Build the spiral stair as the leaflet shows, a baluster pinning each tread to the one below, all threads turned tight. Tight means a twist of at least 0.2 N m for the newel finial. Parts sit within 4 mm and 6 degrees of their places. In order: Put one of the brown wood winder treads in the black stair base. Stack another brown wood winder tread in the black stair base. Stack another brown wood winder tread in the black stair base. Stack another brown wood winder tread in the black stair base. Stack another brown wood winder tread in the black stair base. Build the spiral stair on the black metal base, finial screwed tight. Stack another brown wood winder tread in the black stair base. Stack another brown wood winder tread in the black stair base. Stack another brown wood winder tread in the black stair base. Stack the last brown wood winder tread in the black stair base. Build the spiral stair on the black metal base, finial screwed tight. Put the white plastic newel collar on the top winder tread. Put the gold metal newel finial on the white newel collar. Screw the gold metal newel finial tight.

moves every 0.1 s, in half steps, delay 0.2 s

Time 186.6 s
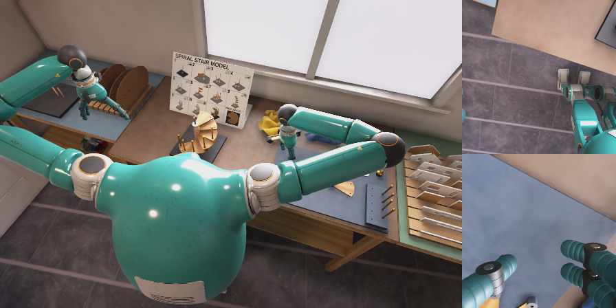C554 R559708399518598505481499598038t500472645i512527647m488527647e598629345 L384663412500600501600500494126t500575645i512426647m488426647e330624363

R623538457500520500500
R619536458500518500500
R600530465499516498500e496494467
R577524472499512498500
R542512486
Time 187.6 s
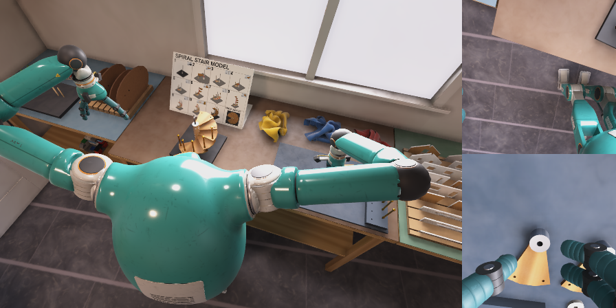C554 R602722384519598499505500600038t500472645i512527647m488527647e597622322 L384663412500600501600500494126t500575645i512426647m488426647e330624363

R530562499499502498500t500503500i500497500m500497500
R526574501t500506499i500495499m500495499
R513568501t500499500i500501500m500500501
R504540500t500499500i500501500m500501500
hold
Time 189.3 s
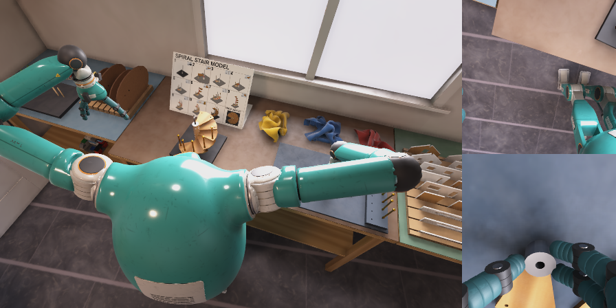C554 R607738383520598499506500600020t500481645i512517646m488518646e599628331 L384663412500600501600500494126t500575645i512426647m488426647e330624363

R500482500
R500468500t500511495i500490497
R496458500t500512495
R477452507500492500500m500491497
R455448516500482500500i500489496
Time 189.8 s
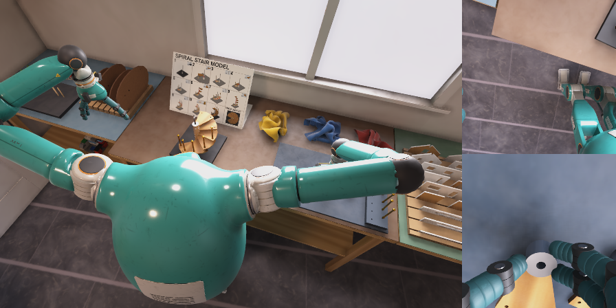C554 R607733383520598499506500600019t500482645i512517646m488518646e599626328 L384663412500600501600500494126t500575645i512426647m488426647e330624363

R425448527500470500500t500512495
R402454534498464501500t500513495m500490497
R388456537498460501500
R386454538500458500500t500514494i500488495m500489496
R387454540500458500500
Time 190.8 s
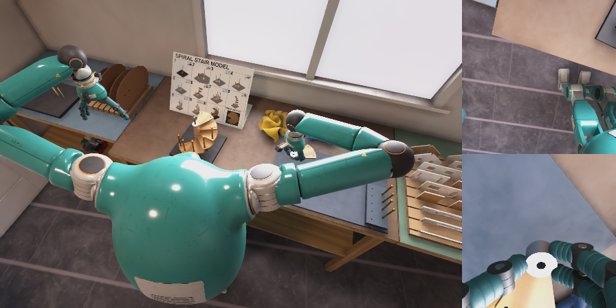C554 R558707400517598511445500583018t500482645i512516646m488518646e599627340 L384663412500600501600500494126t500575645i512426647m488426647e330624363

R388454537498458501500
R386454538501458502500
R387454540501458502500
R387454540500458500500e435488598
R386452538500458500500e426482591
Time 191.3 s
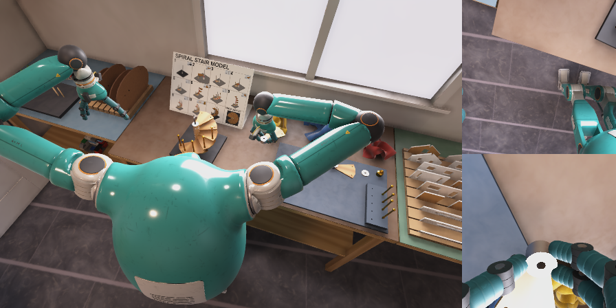C554 R528695410511598517417499555018t500482645i512516647m488518646e591629368 L384663412500600501600500494126t500575645i512426647m488426647e330624363

R388454537500458500500e422484582
R388458537501458502500e419488574
R389460539501458502500e414488566
R387462540501458502500e409488559
R385464541501458502500
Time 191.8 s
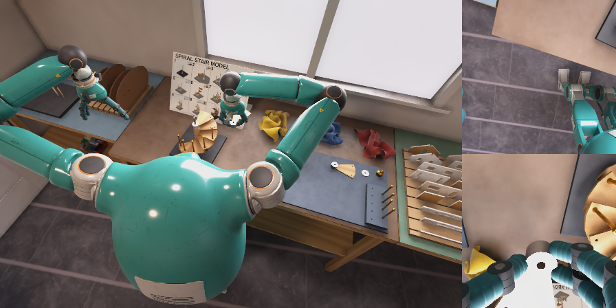C554 R497682421503598520402500518018t500482645i512516647m488518646e571625392 L384663412500600500600500494126t500575645i512426647m488426647e330624363

R384472539501458502500
R389474539503460501500
R405480533503466501500
R428484524501474502500
R460490513501486502500
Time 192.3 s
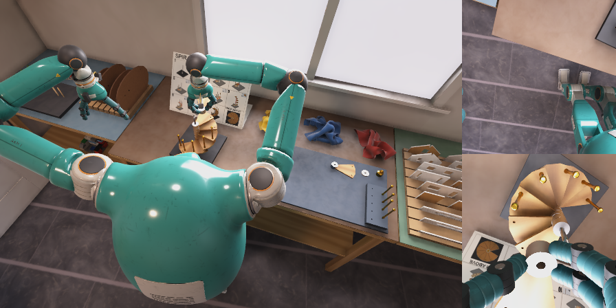C554 R466674432495598519402499480018t500482645i512516647m488518646e545624406 L384663412500600501600500494126t500575645i512426647m488426647e330624363

hold
hold
hold
hold
hold
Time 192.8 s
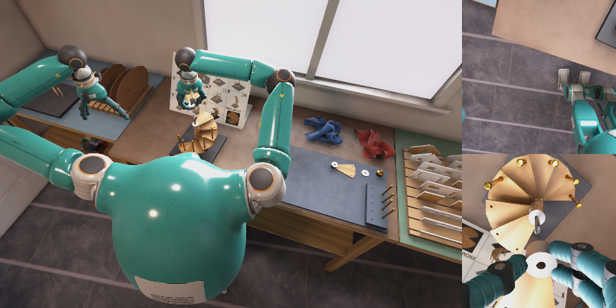C554 R459673434493598519404499472018t500482645i512516647m488518646e536624408 L384663412500600501600500494126t500575645i512426647m488426647e330624363

R500522506498500501500
R500544511496500501500
R500556511496500501500e504526505
R501554508
R500546504
R500536500498500501500
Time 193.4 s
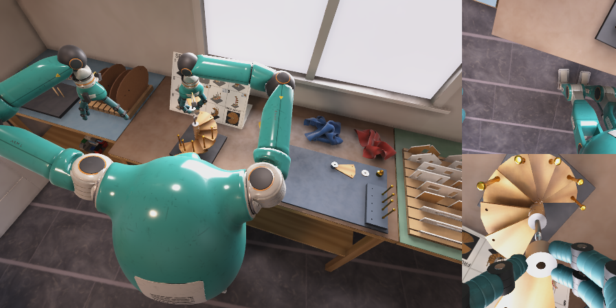C554 R459680436492598517404497472018t500482645i512516647m488518646e536628409 L384663412500600501600500494126t500575645i512426647m488426647e330624363

R500518500
hold
hold
hold
R501520502t500513495i500488495m500490496
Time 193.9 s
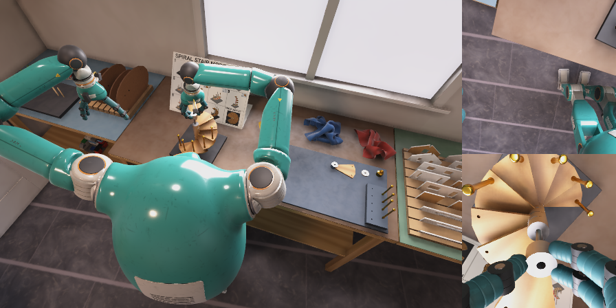C554 R459688436492598516404497472018t500482645i512516647m488518646e536632410 L384663412500600501600500494126t500575645i512426647m488426647e330624363

R501540502t500512496i500489496m500491497
R501548502t500511496m500492497
R501542502i500490496
R501526502t500511496
Rt500510496
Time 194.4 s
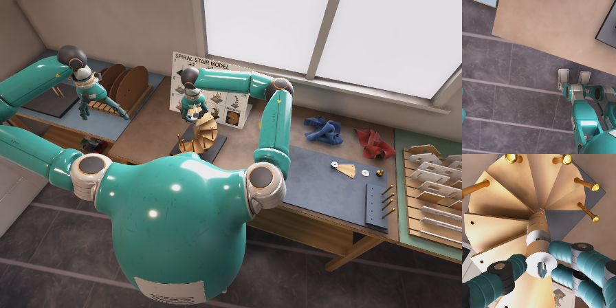C554 R459695436492598516404497472019t500482645i512516646m488518646e537636410 L384663412500600501600500494126t500575645i512426647m488426647e330624363

hold
Rt500511496
hold
R500502500
hold
R502502499
hold
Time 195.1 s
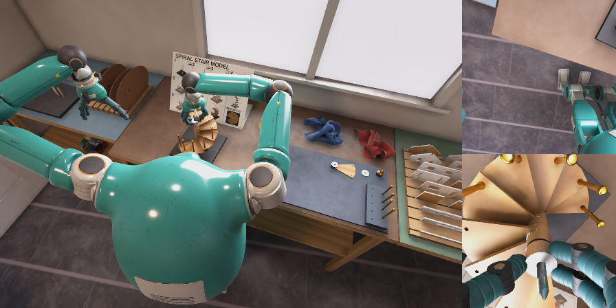C554 R459698436492598516404497472019t500482645i512517646m488518646e537638411 L384663412500600501600500494126t500575645i512426647m488426647e330624363

hold
R500502500t500509497i500492497m500494498
Rt500503499i500497499m500498499
Rt500499500i500501500m500501500
Rt500498500i500502500m500502500
Rt500497500i500503500m500503500
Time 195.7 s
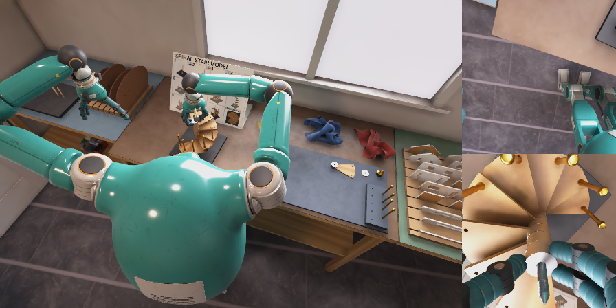C554 R459699436492598516404497472020t500481645i512517646m488519646e537638411 L384663412500600501600500494126t500575645i512426647m488426647e330624363

Rt500496500i500504500m500504500
Rt500493500i500508500m500506500
hold
hold
R500488500
R501476497m500501500
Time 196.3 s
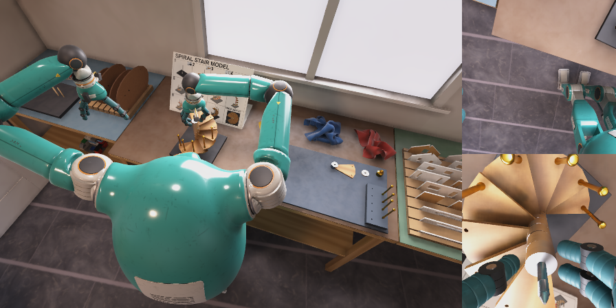C554 R459699436492598516404497472035t500474645i512525646m488525646e537638411 L384663412500600501600500494126t500575645i512426647m488426647e330624363

R500462496
R502450493
R505436496e505460492
R513432495500504500500e509456490
R538450492500512500500
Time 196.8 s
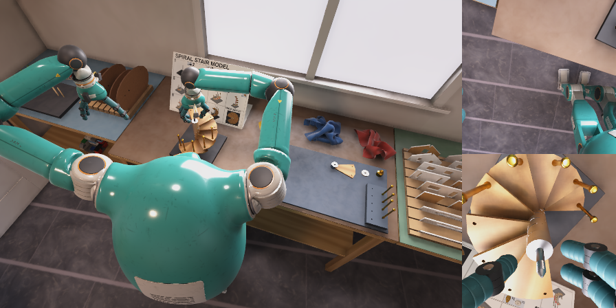C554 R459691435492598516404497472038t500472645i512527646m488527646e537634410 L384663412500600501600500494126t500575645i512426647m488426647e330624363

R566476487500522500500
R592500483500534500500
R614520479500542500500
R622534478499544498500e600506453
R624538477499544498500e595506446
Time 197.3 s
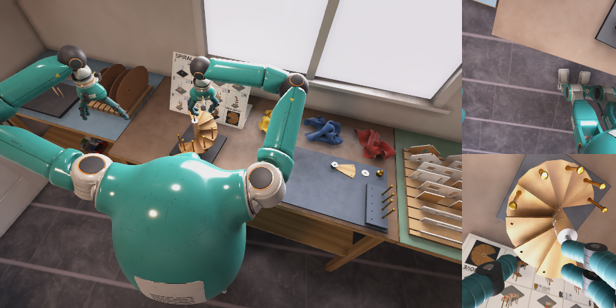C554 R473681433494598518401497488038t500472645i512527646m488527646e549627405 L384663412500600501600500494126t500575645i512426647m488426647e330624363

R622538476499544498500e590510439
R622540476499546498500e585512432
R622536478499546498500e581508426
R622540478499544498500e573508422
R622540478499544498500
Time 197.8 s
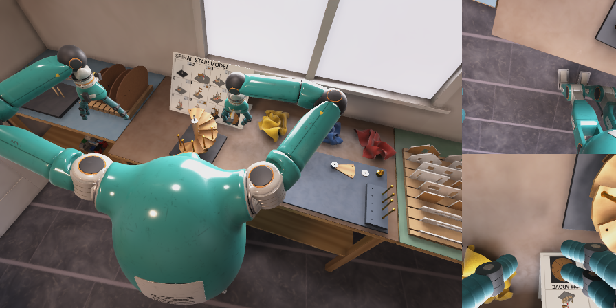C554 R506690426503598519405497530038t500472645i512527646m488527646e575630389 L384663412500600501600500494126t500575645i512426647m488426647e330623363

R622536478500546500500
R622538476499544498500
R624538477499544498500
R622536478499544498500
R624538477499546498500
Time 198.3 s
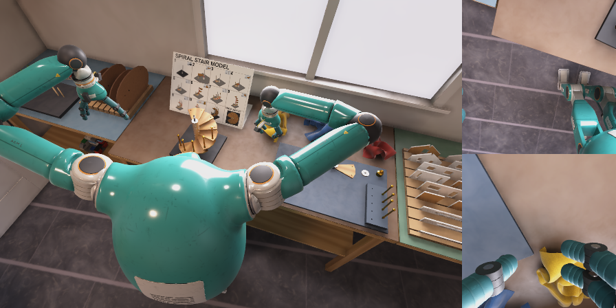C554 R540701420511598515425498566038t500472645i512527646m488527646e592632366 L384663412500600501600500494126t500575645i512426647m488426647e330624363

R624538477500546500500
R622536478500544500500
R622536478499544498500
R622538478499546498500
R621538479500544500500
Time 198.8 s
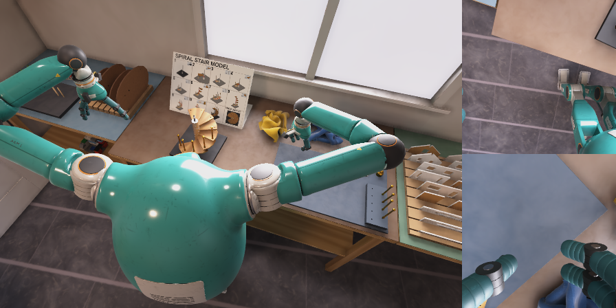C554 R573711414516598509459499591038t500472645i512527646m488527646e599631347 L384663412500600501600500494126t500575645i512426647m488426647e330624363

R618536478500542500500
R600530480500536500500
R576522485499528498500
R542512492501516497500
hold
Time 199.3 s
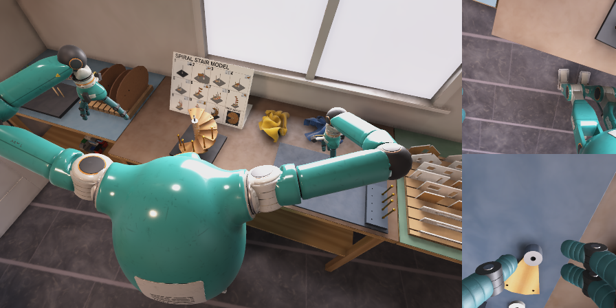C554 R605721408518598501498500600038t500472645i512527646m488527646e600631340 L384663412500600501600500494126t500575645i512426647m488426647e330624363

hold
hold
R514530499498498501500t500502500i500497500m500497500
R529560497t500504499i500497499e501518523
R525572497t500502500i500498500
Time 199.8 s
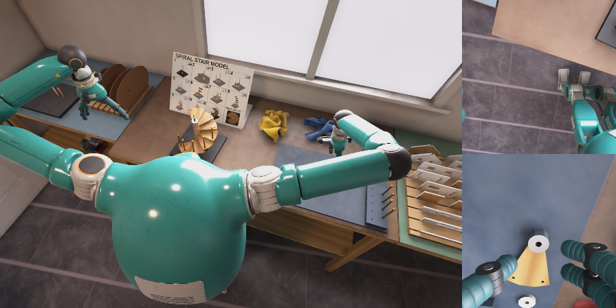C554 R610723407519598500505499600038t500472645i512527646m488527646e600631340 L384663412500600501600500494126t500575645i512426647m488426647e330624363

R513560499t500505499i500496499m500496499
R506538498499500498500t500499500i500501500m500500501
R502514499t500504499i500497499m500496499
Rt500498501i500501501m500501501
Rm500501500
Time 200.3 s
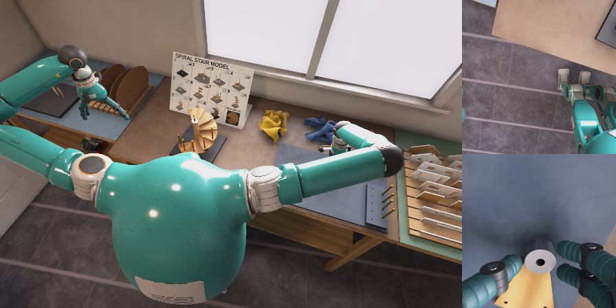C554 R615737406519598499504501600030t500476644i512523646m488523646e600637346 L384663412500600501600500494126t500575645i512426647m488426647e330624363

Rt500502501i500498501m500497500
R499502498t500504500i500495500m500495500
R501504497t500505500i500495500
Rt500505500i500495500m500495500
R500502500t500504500i500495500
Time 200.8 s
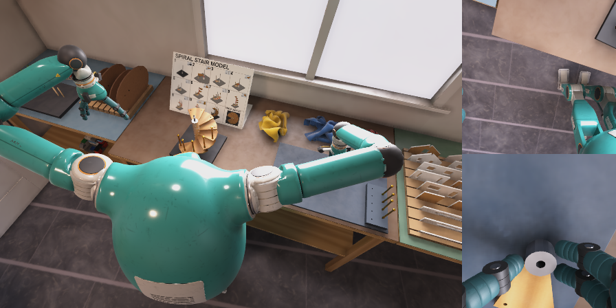C554 R615738406519598499504500600025t500479645i512521647m488520646e600637346 L384663412500600501600500494126t500575645i512426647m488426647e330624363

R500502500t500502499i500498499m500498499
Rt500508496i500494497m500493497
Rt500515494i500489496m500489496
Rt500516494i500488496m500488496
R500498500t500516494m500488496
R500492500i500488496
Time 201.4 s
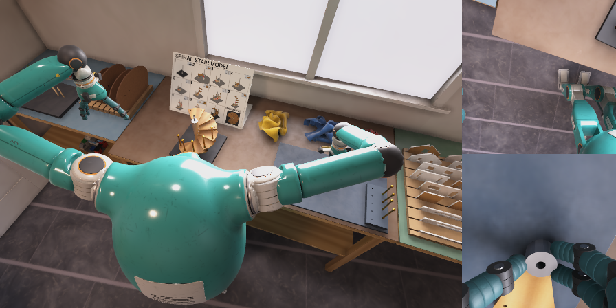C554 R615739406519598499504501600019t500482645i512518646m488517646e600637346 L384663412500600501600500494126t500575645i512426647m488426647e330624363

R500482500m500487496
R500470500
R494458500500498500500
R470450505500486500500
R439448513500472500500
